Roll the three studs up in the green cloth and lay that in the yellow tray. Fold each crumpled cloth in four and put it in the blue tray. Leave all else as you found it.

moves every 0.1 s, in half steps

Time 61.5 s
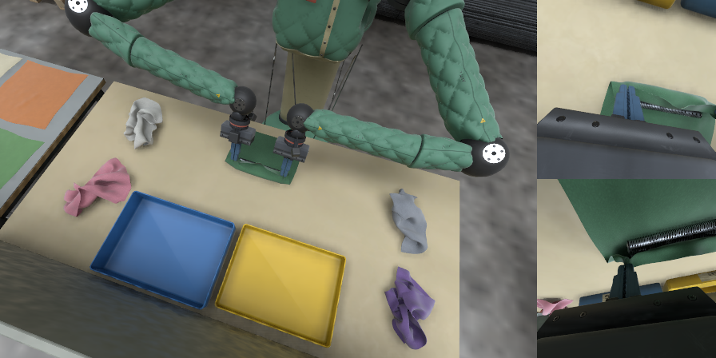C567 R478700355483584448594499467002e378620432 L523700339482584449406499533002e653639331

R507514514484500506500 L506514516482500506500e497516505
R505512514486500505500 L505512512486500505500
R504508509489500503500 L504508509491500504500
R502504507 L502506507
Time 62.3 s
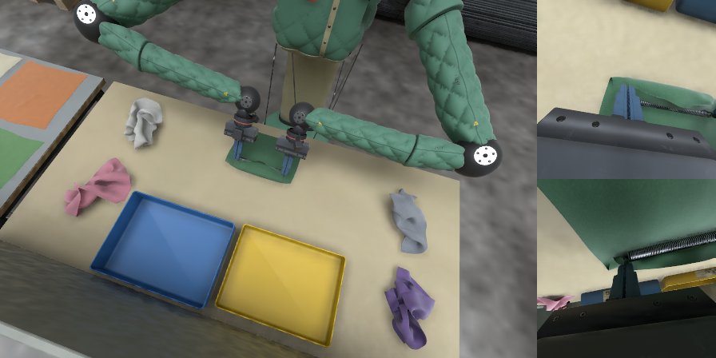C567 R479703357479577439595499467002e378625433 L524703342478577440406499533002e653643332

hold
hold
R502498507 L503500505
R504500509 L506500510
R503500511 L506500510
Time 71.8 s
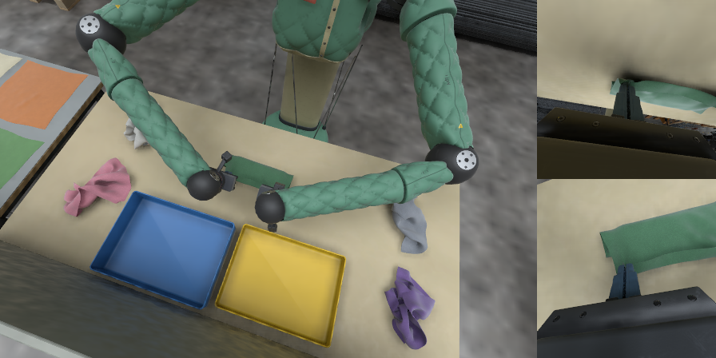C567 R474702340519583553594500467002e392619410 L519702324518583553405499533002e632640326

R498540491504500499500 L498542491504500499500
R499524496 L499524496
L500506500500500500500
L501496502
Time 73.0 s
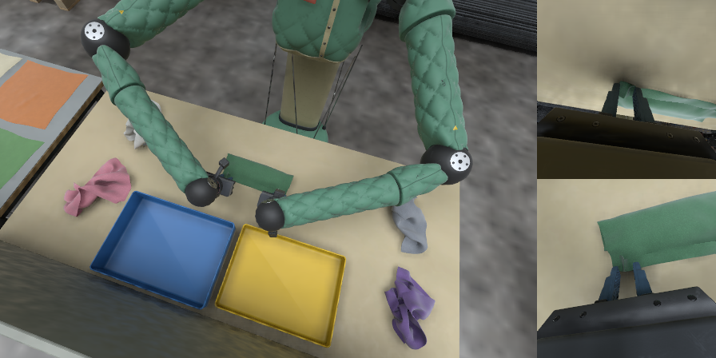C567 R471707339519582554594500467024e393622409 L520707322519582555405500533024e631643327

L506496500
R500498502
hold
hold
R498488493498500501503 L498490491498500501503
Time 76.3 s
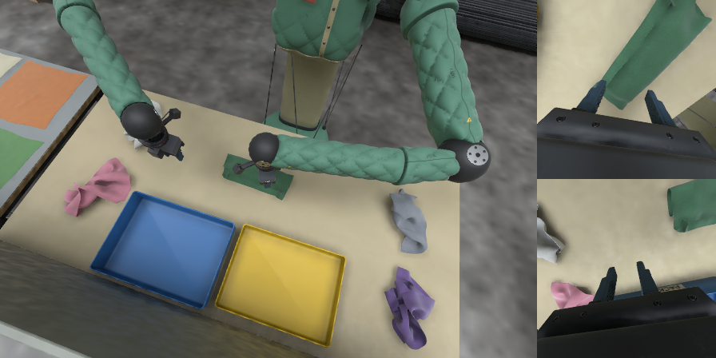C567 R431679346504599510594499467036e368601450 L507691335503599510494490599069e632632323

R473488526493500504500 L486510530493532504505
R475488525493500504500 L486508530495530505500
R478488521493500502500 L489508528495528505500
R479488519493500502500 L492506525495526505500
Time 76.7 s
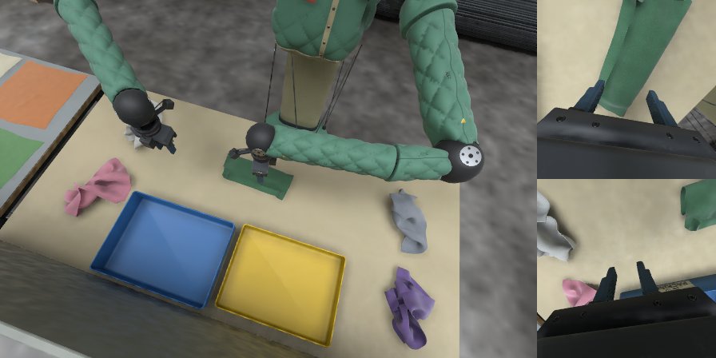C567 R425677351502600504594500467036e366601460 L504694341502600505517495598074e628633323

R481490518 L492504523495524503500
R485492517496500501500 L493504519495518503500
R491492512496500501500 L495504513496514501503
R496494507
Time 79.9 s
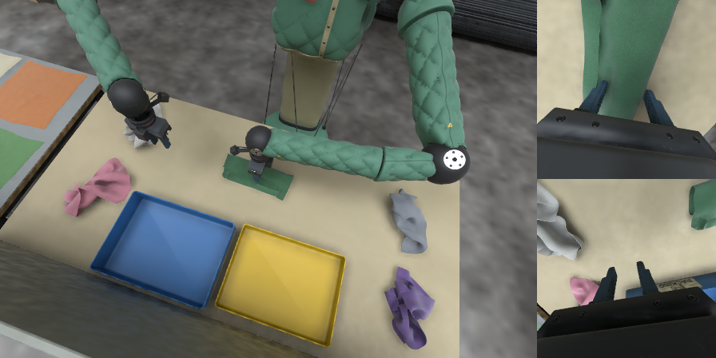C567 R421676355501600500594500467036e364600466 L502709346500600501533499594065e625639325

hold
hold
hold
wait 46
L503496503500502500490
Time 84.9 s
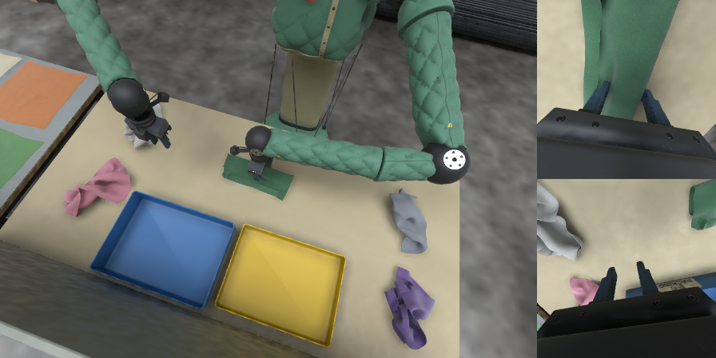C567 R421676355501600500594500467036e364600466 L502709346500600501533499594058e625639325

L503496503500502500490
L502498500500500500490
hold
L501498502500500500490
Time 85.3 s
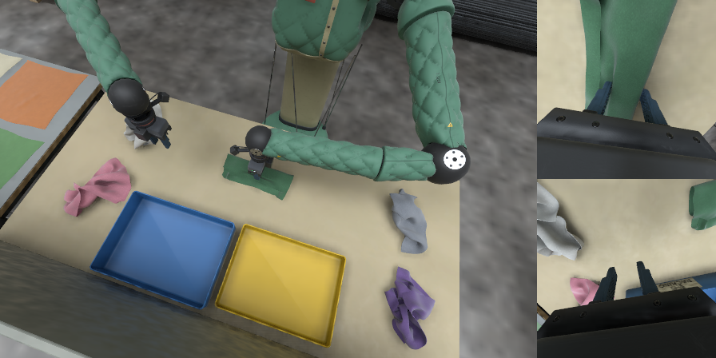C567 R421675355501600500594500467036e364600466 L502709346500600501534499594050e625639325

L501498502500500500490
hold
hold
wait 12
L502494500
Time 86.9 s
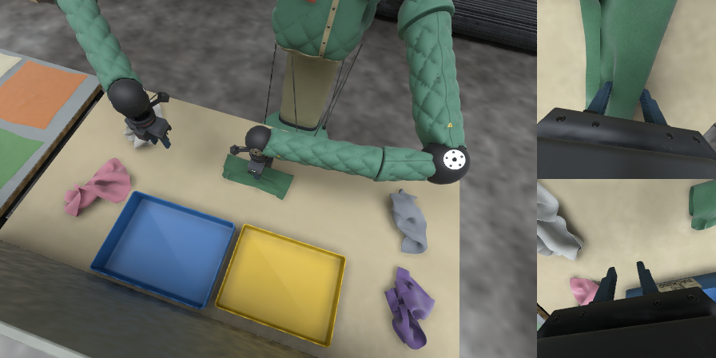C567 R421676355501600500594500467036e364600466 L502709346501600501534499594050e625639325

L502488500
L502482500
L502476500
L502472499
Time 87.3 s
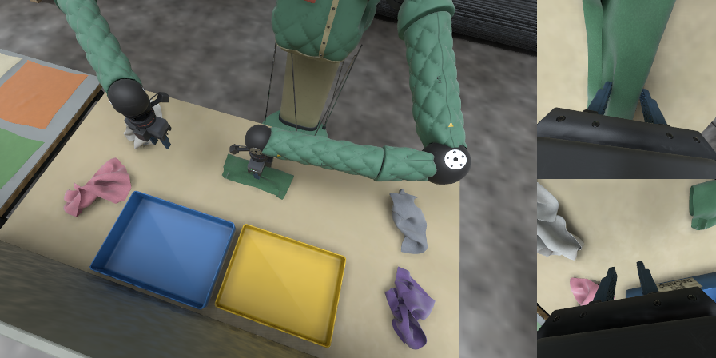C567 R421676355501600500594500467036e364600466 L502707346501600501534499594050e625638324

L503466497
L506464491500500500490
L511456480500500500460
L512460478
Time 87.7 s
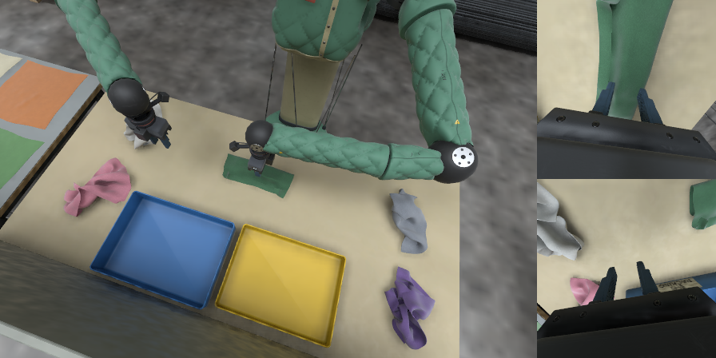C567 R421675355501600500594500467036e364600466 L503699344500600501534499594041e627634323

L507478489
hold
hold
hold
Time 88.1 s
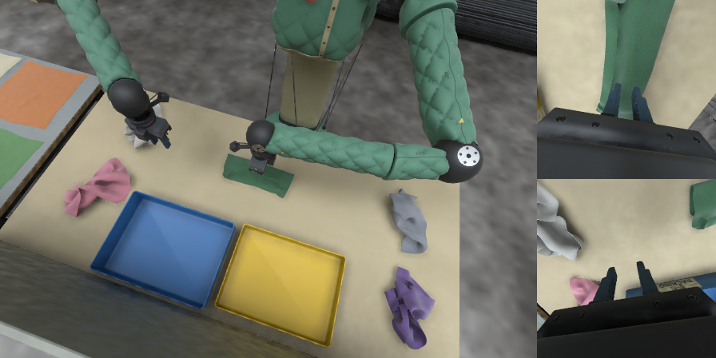C567 R421676355501600500594500467036e364600466 L503696342501600501534499594020e628633323

hold
R514500501500492500503 L506496501500500500513
R527502501500486500504 L508498500500500500517
R533504500500482500500 L508498500
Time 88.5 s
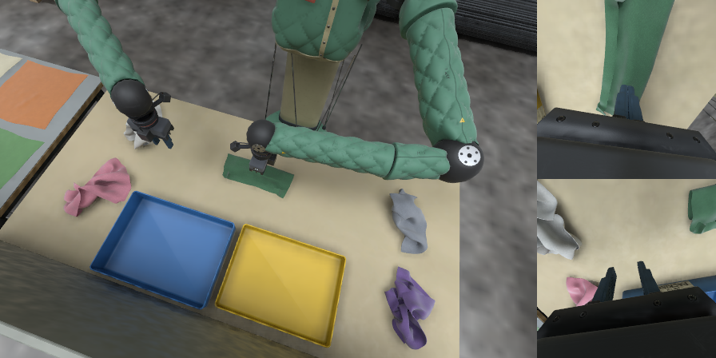C567 R423676355501600500596499471038e365601465 L504696342501600501534499594000e628632323

R537504499500478500503 L510498501500500500512
R539506500500476500500 L510498501
R543506501500476500503 L510498501500500502505
R545506501500474500500 L512498503
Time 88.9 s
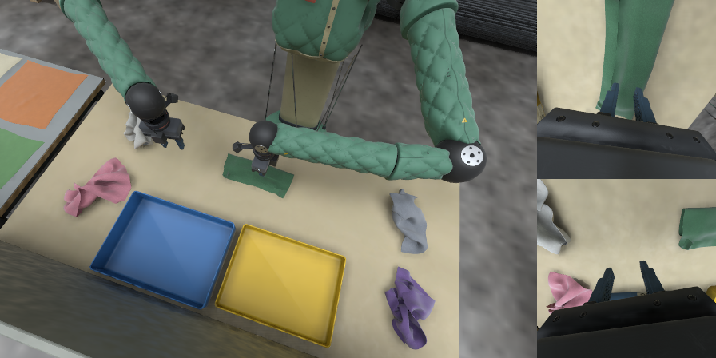C567 R430678354501600501599499487046e366602460 L505696342501600501534499594027e630633323

R546506499500472500503 L512498501500500500506
R549506500500470500500e513504456 L513498499
R551508501500470500504e513502456 L515498500500500500506
R552508499500470500500 L514498501
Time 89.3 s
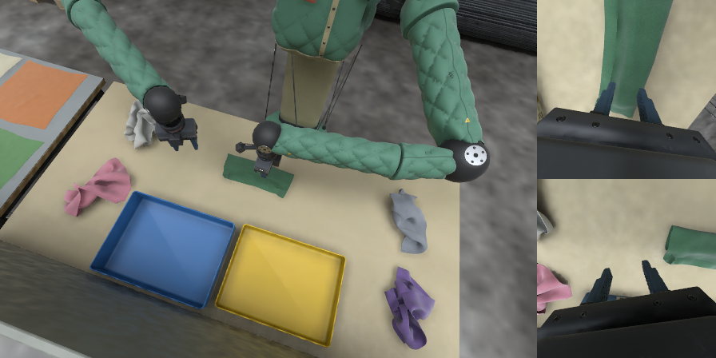C567 R441680354501600501599499511053e367602454 L508697342500600501534499594039e633633324

R554510499500468500503 L514498501498500500506
R554510499500466500500 L513498499
R556510500500466500504 L513498499500500500506
R556512500500466500500 L514498501
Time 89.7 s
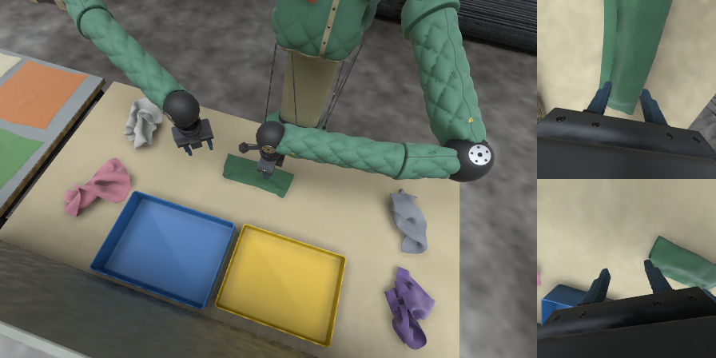C567 R453683353500600501594499535060e370604445 L510697341501600500534500594051e635632324

R554512499498466500503e521504452 L514500501500500502506
R553512501498466500500e520508455 L512500501
R555512502500466500504e522514452 L514500501500500500505
R551516501500468500500e522514454 L512498501
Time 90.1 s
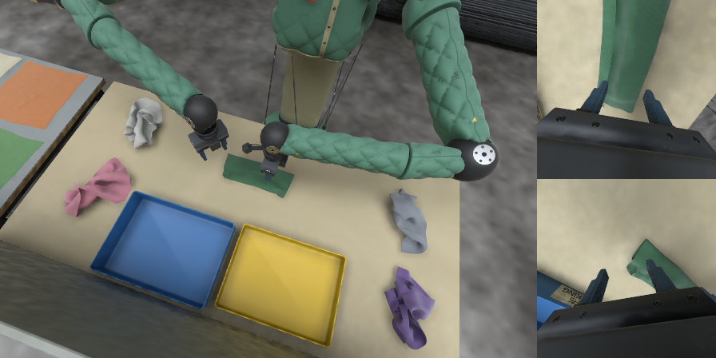C567 R464686353500600501582499558067e374605437 L513697341500600500534500594062e638632325

R550516498500466500503e525510451 L512500501500500500505
R549518500500466500500 L510500501
R548516500500468500503 L510500501500500500504
R545518501500470500500 L510500501
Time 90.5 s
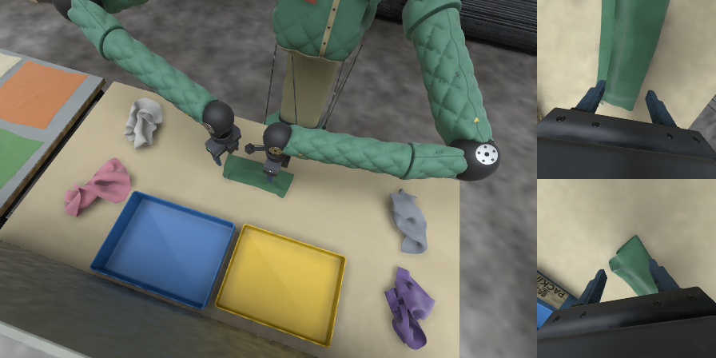C567 R474691352500600501565499576073e378607428 L515698341500600500534500594071e639633325

R541522500500470500503 L510504502500500500505
R541532500500468500500 L510512502
R541542500500466500500 L510520502
R537542501500470500500 L508522502
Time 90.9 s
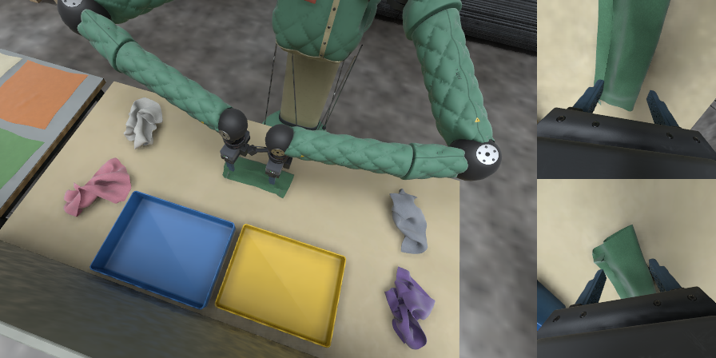C567 R482697352500600501547499588076e383611421 L516700341500600500534500594076e641634326

R529534501498476500500 L506518501
R516520502e515510481 L504510501
R505506503500496500503 L501502502500500500503
hold
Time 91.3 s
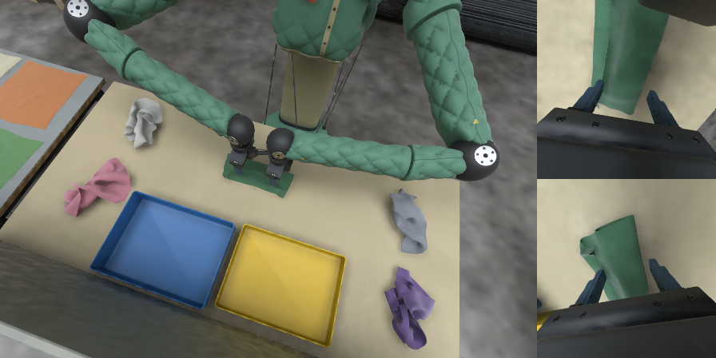C567 R487704352500600501534499594076e385613417 L517704341500600500534500594076e641635326

hold
R502496500
hold
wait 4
R500498502
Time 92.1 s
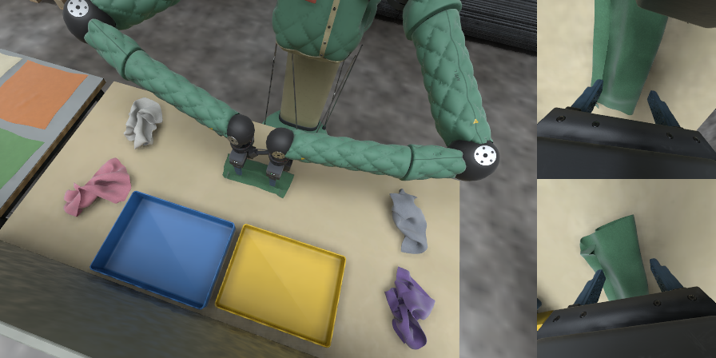C567 R487703352500600501534499594079e385613417 L517704341500600500534500594079e641635326

hold
L500496502
hold
hold
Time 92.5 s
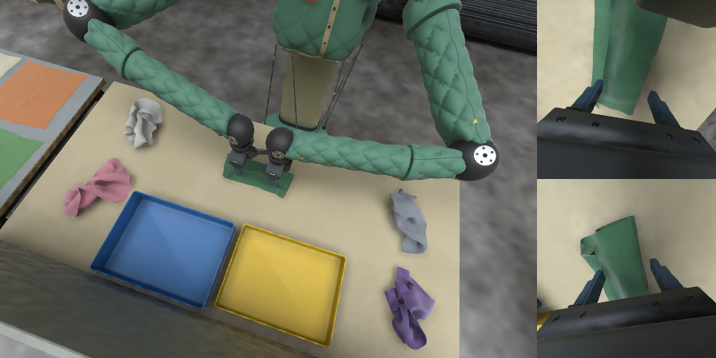C567 R487704352500600501534499594079e385613417 L517703341500600500534500594079e641635326

R501504502500500500496 L501504502500500500496
R503510503500500500493 L501512504500500500493
R504514501 L501516504
R504514501 L501514502
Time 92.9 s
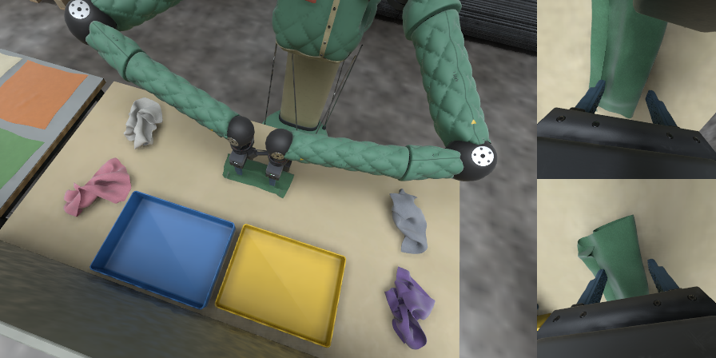C567 R487706352500600501534499594072e385615417 L517706342500600501534499594072e641637327

R503514503 L501512502
R503510503 L501510502
R501508502 L501508502
R501506502 L501508502
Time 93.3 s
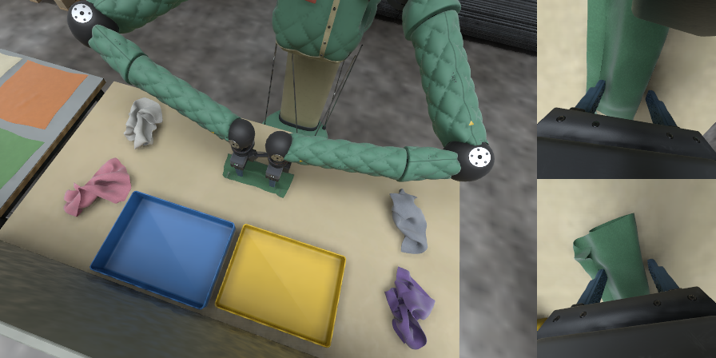C567 R487709352500600501534499594072e386616417 L517709342500600501534499594072e641638327

R501506502 L501506502
R502504500 L502502500
L502502500
R501504502500500500500
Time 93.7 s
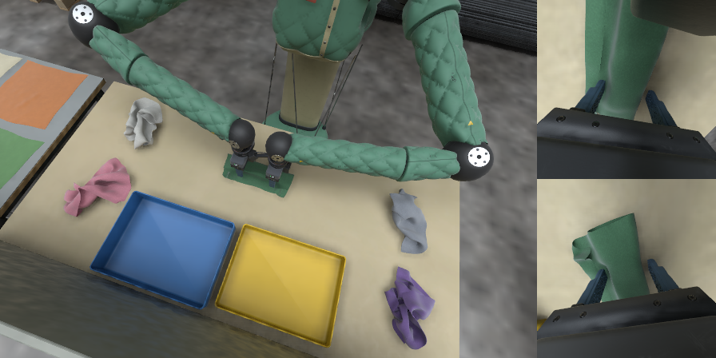C567 R487709352500600500534500594072e386617417 L517710342500600500534500594072e641639327

hold
L501502502500498500500
R501502502
hold
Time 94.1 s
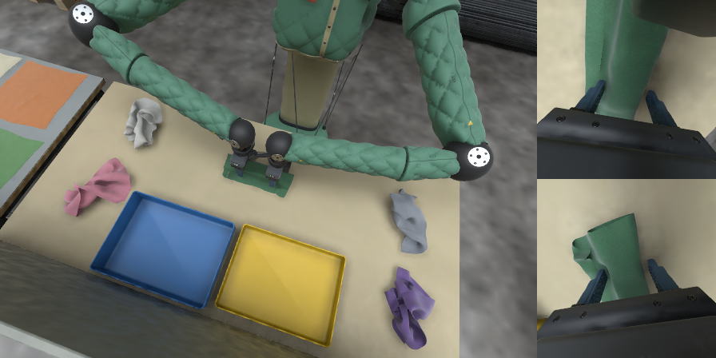C567 R487709352500600500534500594072e386617417 L517710342500600499533501594072e641639327

R501502502502500500493 L502502500502500500493
hold
R500502500
hold
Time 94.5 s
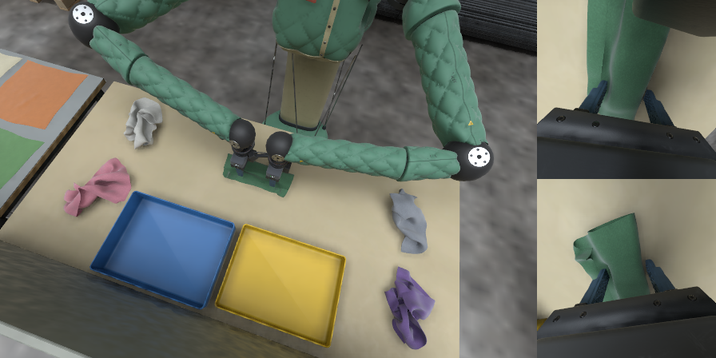C567 R487710352499600500534500594064e386617417 L517710342499600500533501594065e641639327

R501502502
R501502502500500498493 L502502500500500498492
hold
R501502502502500500497
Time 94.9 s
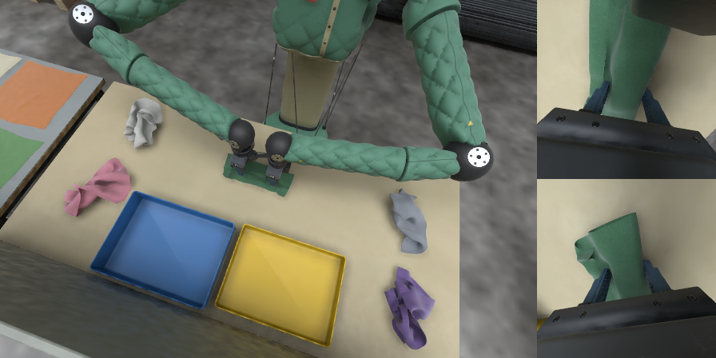C567 R487710352500600500534500594058e386617417 L517710341500600499533501594057e641639327

R501502502502500500490 L502500500502500500490
L502500500502500500490
R500502502
R500502502502500500490 L502500500500500500490
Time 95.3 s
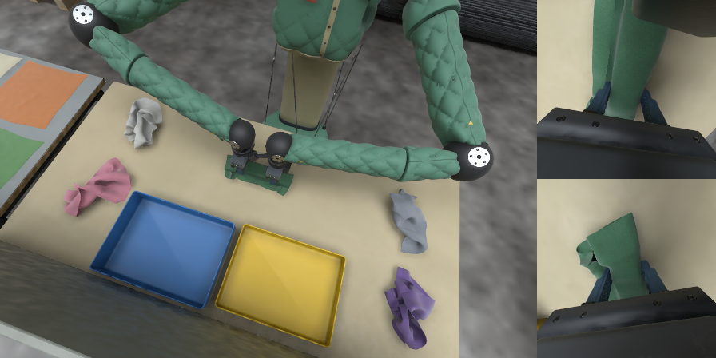C567 R487709352500600500534500594050e386617417 L517710341500600500533500594050e641639327

R500502500502500500490 L500500500500500500490
R500502500500502500490 L502500500500500498490
hold
hold
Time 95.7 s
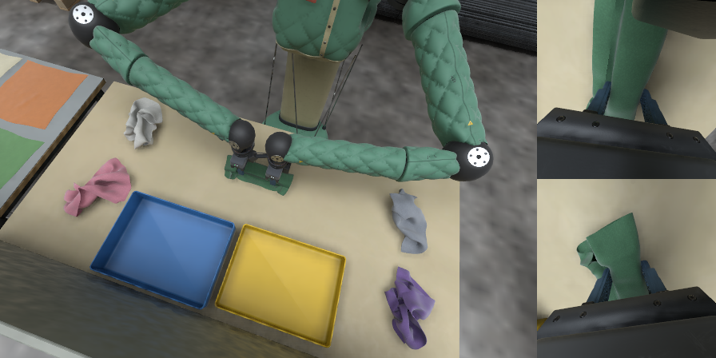C567 R487709351500600500534500594050e386617417 L517710341500600499533500594050e640639327

hold
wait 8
R500500500
L502498500
R500498500 L502496500
